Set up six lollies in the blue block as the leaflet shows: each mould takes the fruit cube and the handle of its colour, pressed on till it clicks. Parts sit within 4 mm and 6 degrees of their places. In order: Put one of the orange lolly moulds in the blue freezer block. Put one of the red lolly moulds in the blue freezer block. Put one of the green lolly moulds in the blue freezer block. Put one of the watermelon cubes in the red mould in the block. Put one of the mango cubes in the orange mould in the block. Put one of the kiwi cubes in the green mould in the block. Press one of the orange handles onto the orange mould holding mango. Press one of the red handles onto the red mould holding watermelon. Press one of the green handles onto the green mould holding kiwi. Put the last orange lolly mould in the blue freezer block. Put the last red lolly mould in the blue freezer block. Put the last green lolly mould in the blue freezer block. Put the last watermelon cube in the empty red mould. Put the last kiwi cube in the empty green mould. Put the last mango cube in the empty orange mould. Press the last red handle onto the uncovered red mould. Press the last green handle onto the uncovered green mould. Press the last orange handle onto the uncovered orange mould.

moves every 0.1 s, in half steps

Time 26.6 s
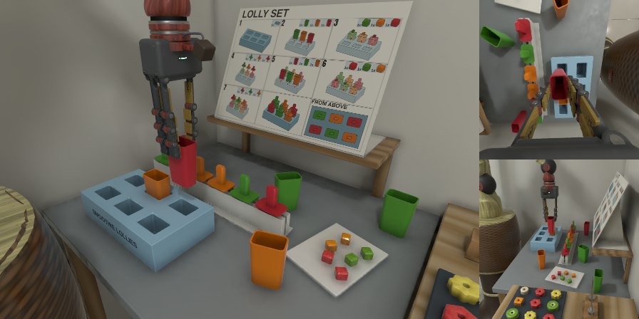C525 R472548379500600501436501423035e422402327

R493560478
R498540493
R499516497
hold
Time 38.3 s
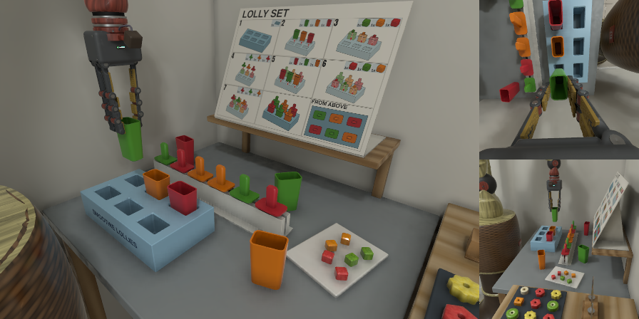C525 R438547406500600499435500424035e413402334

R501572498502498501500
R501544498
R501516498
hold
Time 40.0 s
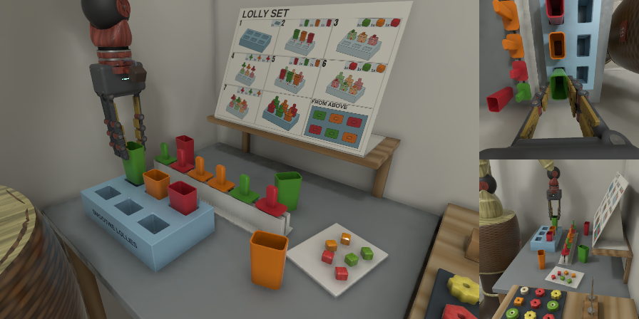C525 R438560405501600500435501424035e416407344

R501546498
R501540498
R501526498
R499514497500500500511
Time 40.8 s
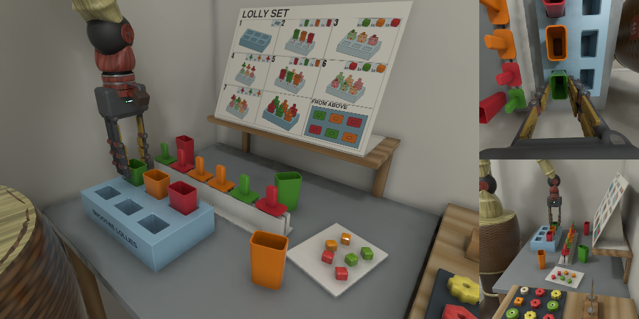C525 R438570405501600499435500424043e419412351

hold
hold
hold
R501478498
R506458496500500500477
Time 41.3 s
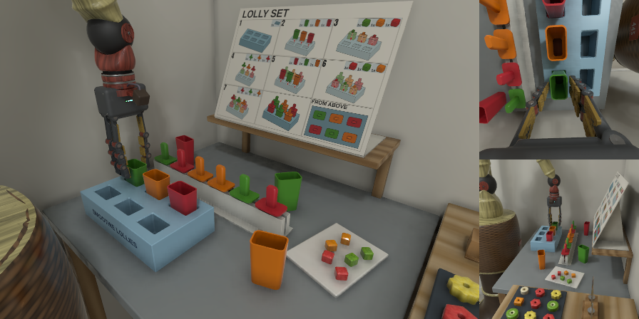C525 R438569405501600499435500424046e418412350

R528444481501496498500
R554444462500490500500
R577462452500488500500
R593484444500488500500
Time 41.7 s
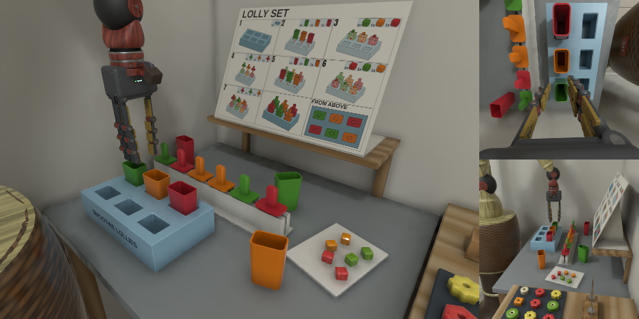C525 R448559399501600501440501420035e420406340

R598500442498486499500
R597506444498484499500
R593508443498484499500
R594508441499484497500
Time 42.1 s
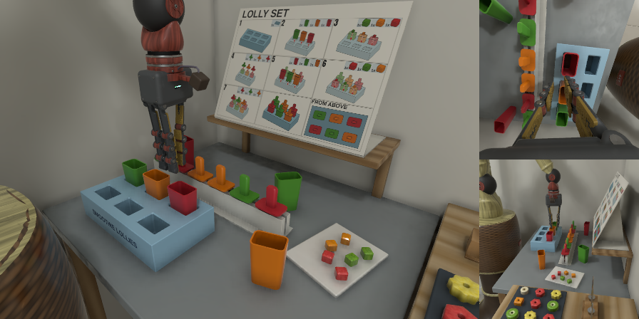C525 R469560388499600500449500414023e428407337

R596508441499484497500
R596508441499484497500
R596510441499484497500
R598510442499482497500
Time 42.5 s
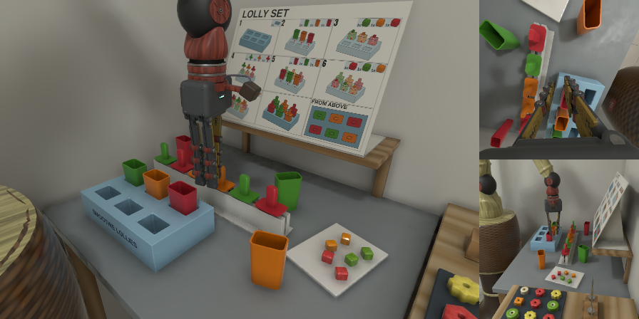C525 R489562376500600501459501409023e438409335

R596510441499482497500
R596508441499482497500
R593508443499484497500
R593510443498484499500
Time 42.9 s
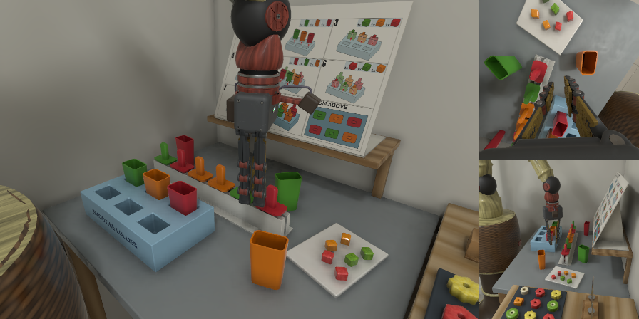C525 R509564364500600501471501404023e450413332

R595510443498484499500
R595512443499484497500
R593516443497484497500
R589524443497486497500
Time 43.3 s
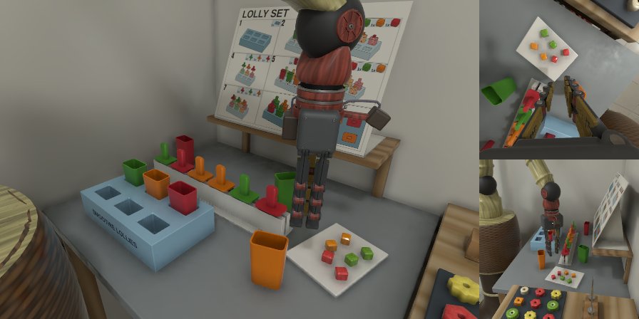C525 R529567352499600501482501402023e463419328

R579538452499486497500
R565550462499488497500
R535548479499492497500
R511538493499494497500
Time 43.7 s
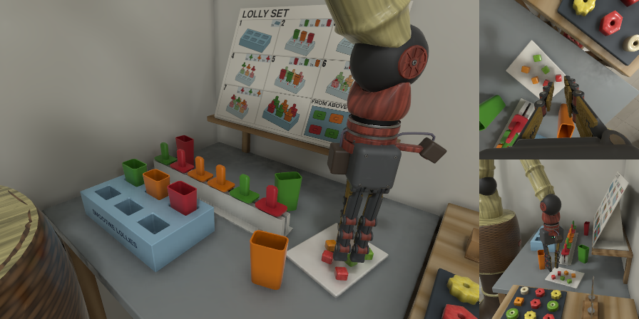C525 R543577344499600500490500400023e475428326

R496520499
R496504501
hold
hold
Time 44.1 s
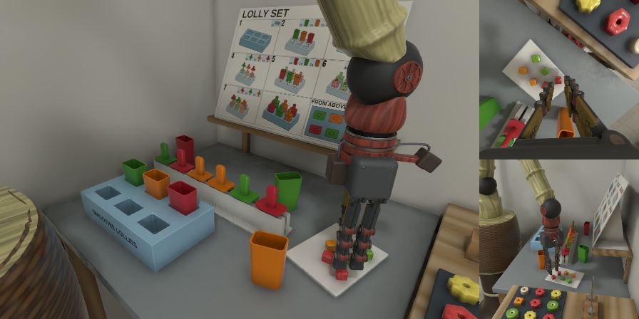C525 R543579344500600500492500400023e476430327

hold
hold
R496496501
hold
hold
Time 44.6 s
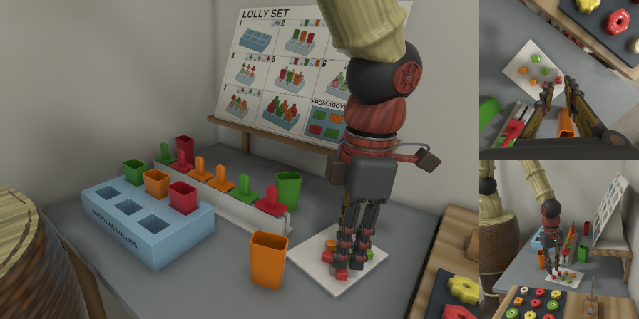C525 R543580344500600500492500400023e476430327

hold
R497508501
R497518501
R496528501
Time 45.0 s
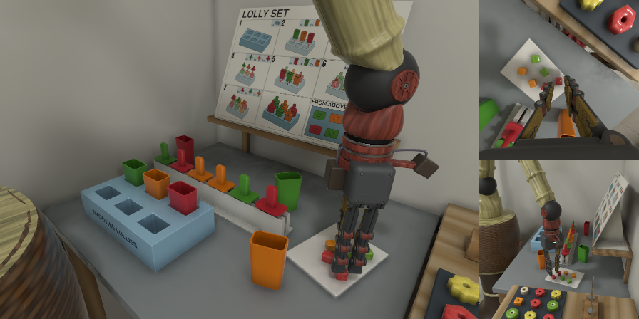C525 R543582344500600500492500400023e477431327

R498530499
R496522499
R498512499
hold
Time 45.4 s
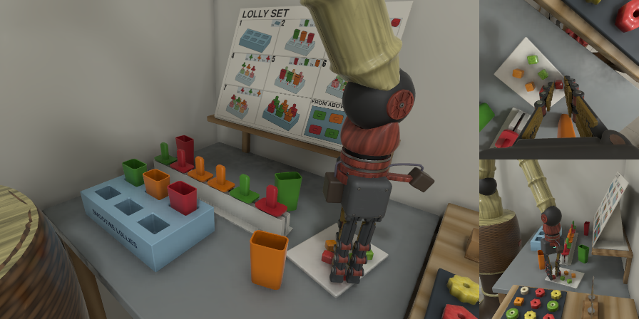C525 R543587344500600500492500400023e479434328

hold
R496496499500500500493
hold
hold
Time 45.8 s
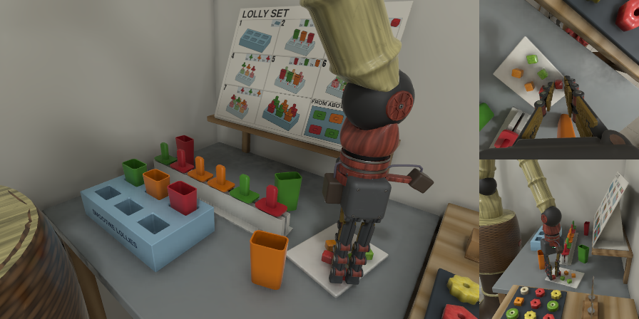C525 R543587344500600500492500400023e479435328

hold
hold
hold
hold
hold
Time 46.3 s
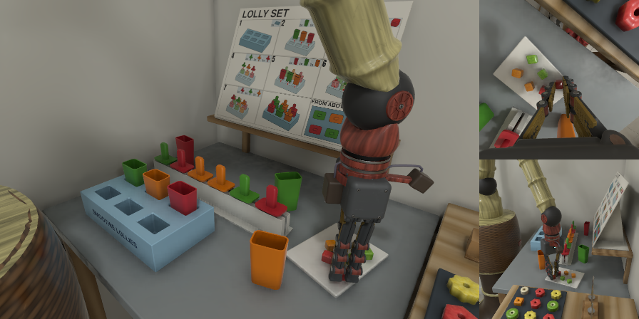C525 R543587344500600500492500400017e479435328

R497474501500502500500
R489450507500504500500
R467434526500510500500
R439434546500518500500
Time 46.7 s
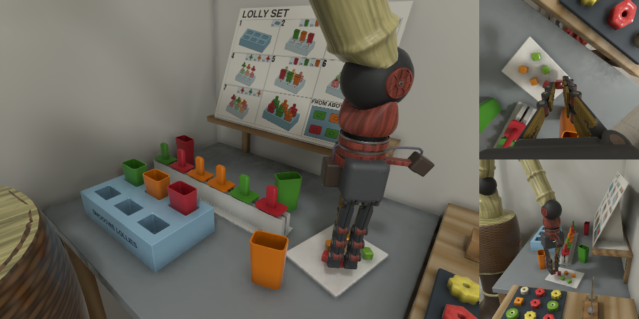C525 R540580346500600500488500401017e474429328

R423442559500522500500
R415456565500522500500
R409466563502524501500
R406466559501524503500
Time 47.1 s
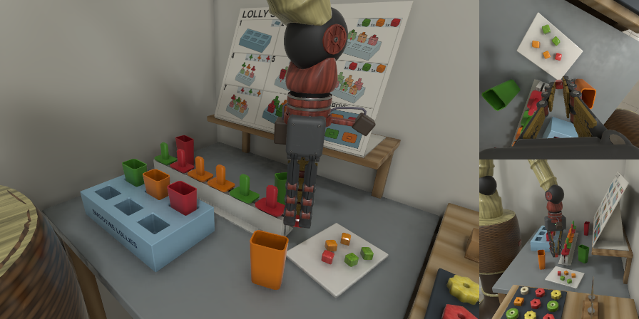C525 R523570360501600500472500404017e460419333

R404466554501524503500
R401466549502526501500
R397466543502526501500
R395464538501526503500
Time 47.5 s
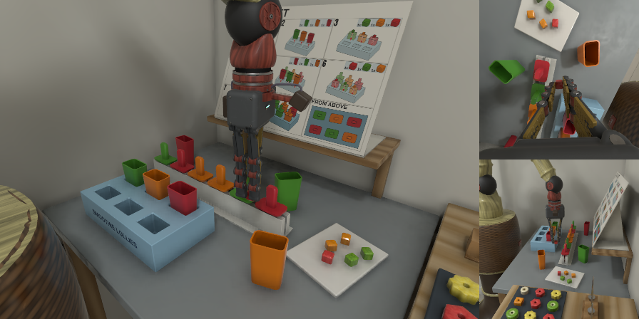C525 R503563370501600500455501411017e445412334

R391466530501524503500
R391470524501522503500
R394484521501522503500
R404498518501520503500
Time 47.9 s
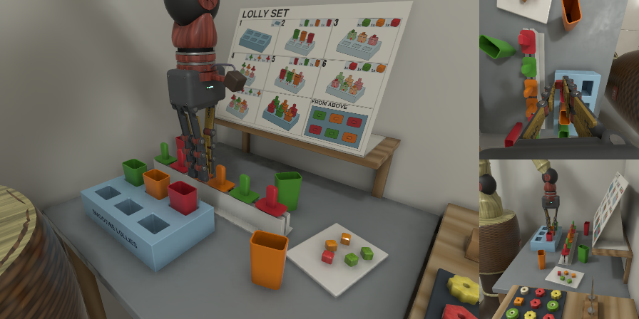C525 R480557376501600500440501420017e430406332

R434514512501514503500
R468522505501508503500e500512513
R491518501
R499506497
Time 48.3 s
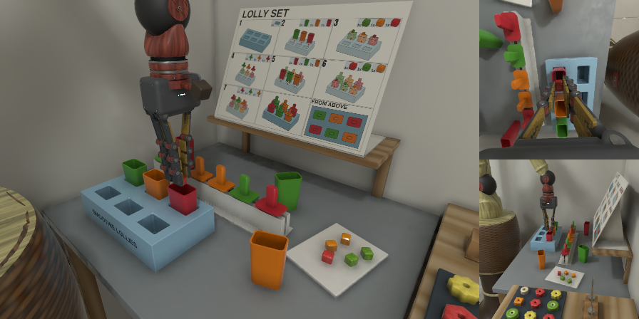C525 R471561378500600500435500424017e428407333

hold
hold
hold
hold
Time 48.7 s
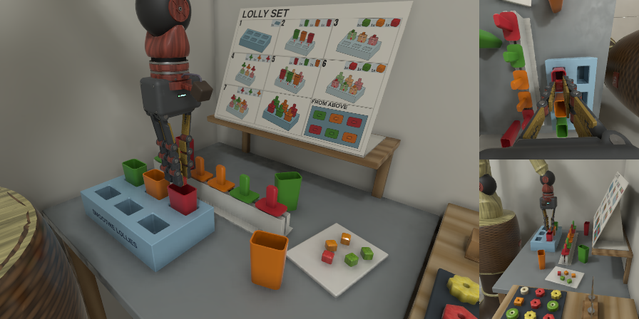C525 R471561378500600500435500424017e428407333

hold
R501498498
hold
hold
R501512496
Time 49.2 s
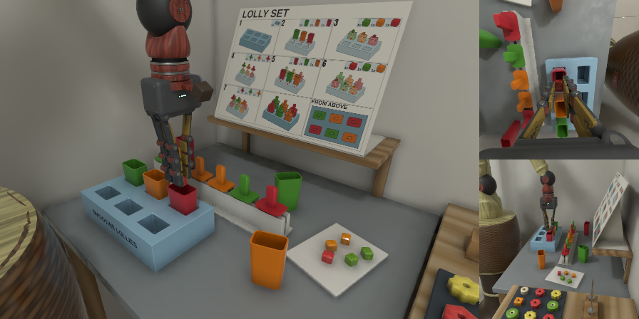C525 R471561378500600500435500424017e428407333

R501524496500500500507
R499518497
R499504497
hold
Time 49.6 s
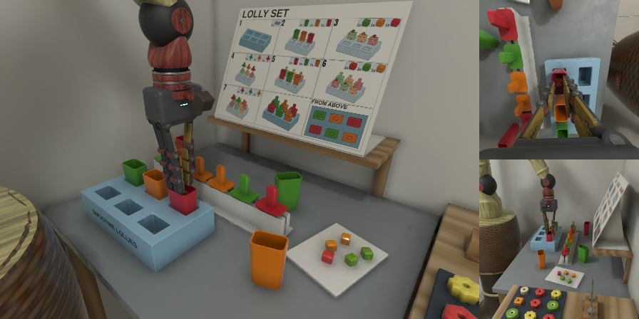C525 R471565378500600500435500424022e430408335

hold
hold
hold
hold
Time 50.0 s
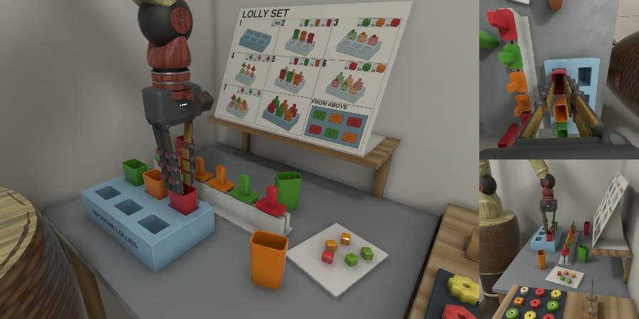C525 R471565378500600500435500424024e430408335

R508478496500510500500
R522462493500524500500
R547458487500540500500
R569468480500552500500
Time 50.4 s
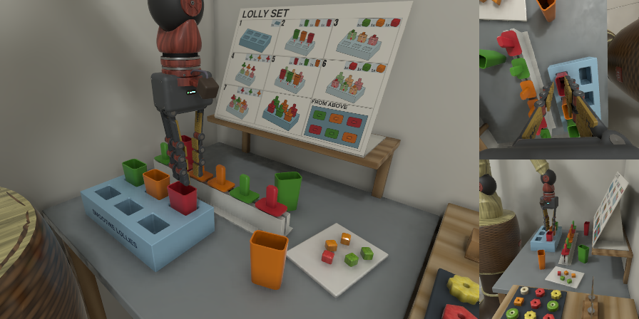C525 R478558376500600500420500440024e430407332

R582480481500558500500
R580488480500560500500
R577492481498560499500
R573494480499560497500
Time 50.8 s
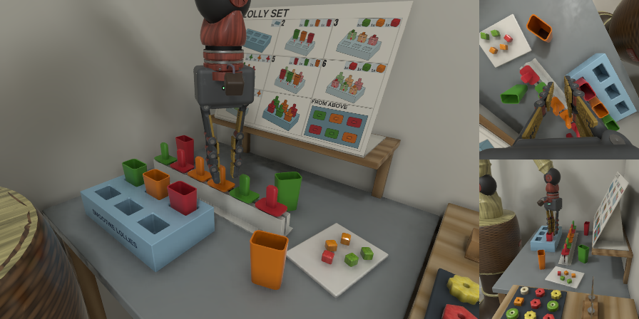C525 R495556373499600500402499480024e437408332

R571498481499560497500
R568498482501560498500
R568498484501558498500
R568496482501558498500
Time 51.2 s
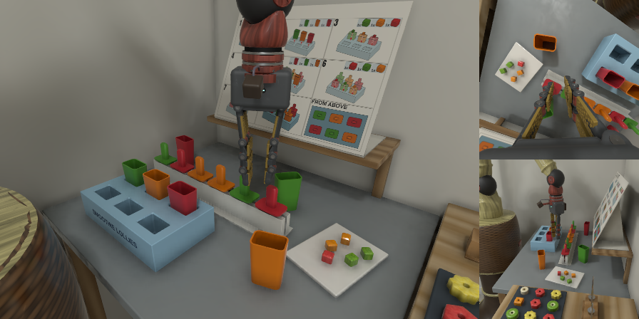C525 R510557369500600501403499523024e446411332

R566496482498560499500
R566498484498560499500
R568504484499560497500
R568508484501560498500
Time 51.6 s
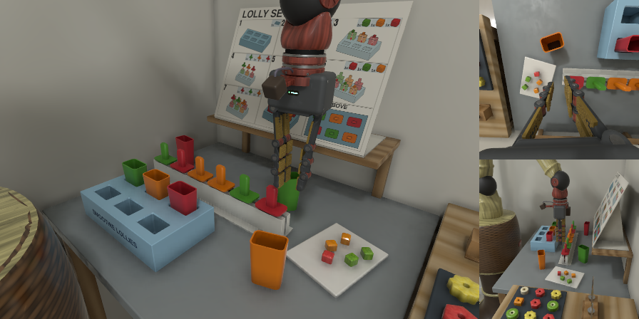C525 R525558366499600500422500563024e455415333

R566514484501558498500
R564522483501558498500
R559538485499560497500
R554550488499560497500
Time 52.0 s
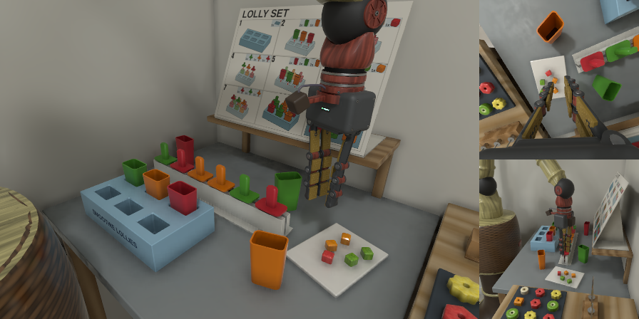C525 R539565362499600500457500590024e466422333

R539564491501556498500
R525568494501552498500
R510556497501540498500
R501536498501526498500
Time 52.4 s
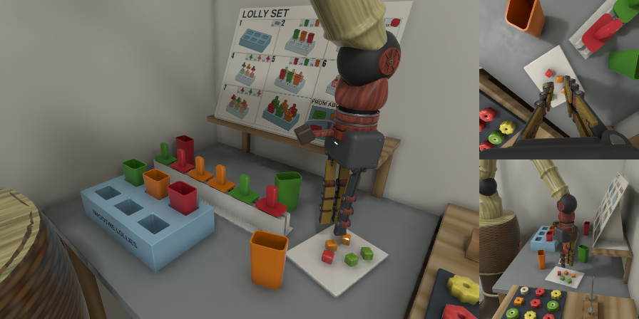C525 R544578361499600500489500599024e475431335

R496516499
hold
R497496501499500497500
hold
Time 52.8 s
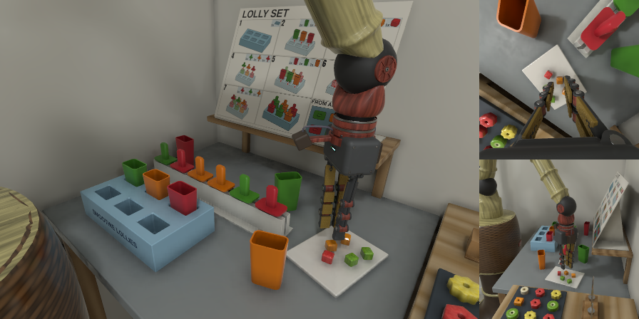C525 R544580361500600500492500600024e476433336

hold
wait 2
R496494499
hold
hold
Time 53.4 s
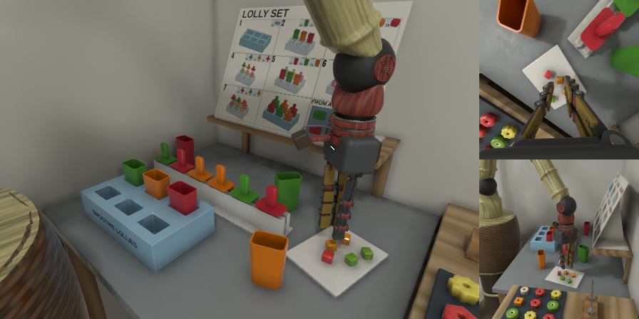C525 R544579361500600500492500600024e476432336

hold
R497506501
R497518501502502501500
R497530501
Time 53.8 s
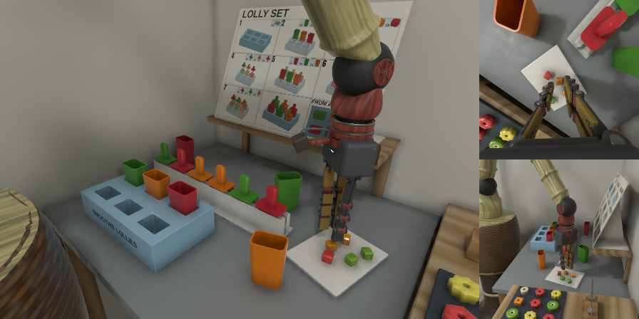C525 R544581361500600500493500600024e477434336

R500532500
R498524499
R496512499
hold
